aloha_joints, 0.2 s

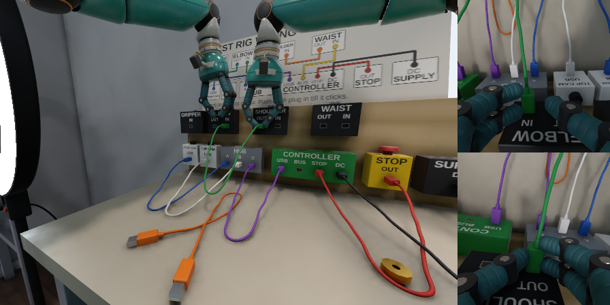R joints 121 47 -70 74 95 -96 -24, 605 -85 185, 10 4 -99, 20 98 6, 8, tips 0 -12 145, 12 13 146, -12 13 147. L joints 125 33 -67 48 95 -99 -76, 640 30 214, 5 -12 -99, 51 86 -8, 20, tips 0 19 145, 12 -18 147, -12 -18 146. Torso joints 388. Base. Head 0 9. Camera 188 0 170, 99 0 -16, 0 -100 0
[2.188, 0.573, -1.170, 0.832, 1.664, -1.722, -1.335, 0.16, 0.000, 0.019, 0.145, 0.012, -0.018, 0.147, -0.012, -0.018, 0.146, 2.109, 0.817, -1.223, 1.287, 1.656, -1.674, -0.419, 0.06, 0.000, -0.012, 0.145, 0.012, 0.013, 0.146, -0.012, 0.013, 0.147, 0.388, 0.000, 0.000, 0.000, 0.001, 0.161]

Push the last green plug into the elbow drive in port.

[2.188, 0.570, -1.171, 0.824, 1.663, -1.722, -1.339, 0.16, 0.000, 0.019, 0.145, 0.012, -0.018, 0.147, -0.012, -0.018, 0.146, 2.109, 0.822, -1.224, 1.295, 1.643, -1.663, -0.409, 0.00, 0.000, 0.011, 0.133, 0.012, -0.006, 0.138, -0.012, -0.007, 0.138, 0.388, 0.000, 0.000, 0.000, 0.001, 0.161]
